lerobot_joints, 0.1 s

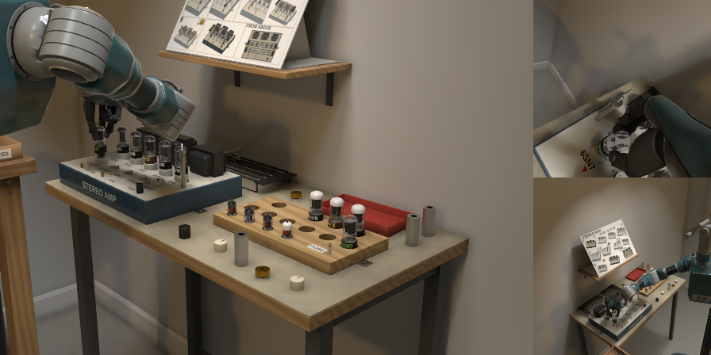R joints 59 -1 -70 85 22 -92 69, 554 179 931, -2 2 -100, 100 3 -2, 20, tips 14 28 124, 24 63 126, 6 62 125, -10 40 59, -20 38 56. Torso joints 727. Base. Camera -825 -877 1361, 87 38 -31, 40 -92 1
{"j1.pos": 58.9, "j2.pos": -0.9, "j3.pos": -69.6, "j4.pos": 84.5, "j5.pos": 21.6, "j6.pos": -91.5, "j7.pos": 69.0, "grip.pos": 21, "thumb_x.pos": 14.4, "thumb_y.pos": 27.5, "thumb_z.pos": 124.3, "index_x.pos": 24.4, "index_y.pos": 62.6, "index_z.pos": 125.8, "middle_x.pos": 6.2, "middle_y.pos": 62.3, "middle_z.pos": 124.6, "ring_x.pos": -9.6, "ring_y.pos": 39.8, "ring_z.pos": 59.1, "little_x.pos": -20.3, "little_y.pos": 37.5, "little_z.pos": 55.5, "t1.pos": 727.2, "forward.pos": 0.0, "left.pos": 0.0, "turn_left.pos": 0.0}

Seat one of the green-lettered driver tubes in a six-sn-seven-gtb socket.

{"j1.pos": 58.8, "j2.pos": -1.0, "j3.pos": -69.7, "j4.pos": 84.2, "j5.pos": 21.5, "j6.pos": -91.3, "j7.pos": 69.0, "grip.pos": 5, "thumb_x.pos": 17.8, "thumb_y.pos": 52.2, "thumb_z.pos": 116.2, "index_x.pos": 22.3, "index_y.pos": 49.4, "index_z.pos": 121.7, "middle_x.pos": 5.5, "middle_y.pos": 52.7, "middle_z.pos": 120.1, "ring_x.pos": -9.7, "ring_y.pos": 39.9, "ring_z.pos": 58.9, "little_x.pos": -19.7, "little_y.pos": 37.5, "little_z.pos": 56.0, "t1.pos": 727.3, "forward.pos": 0.0, "left.pos": 0.0, "turn_left.pos": 0.0}
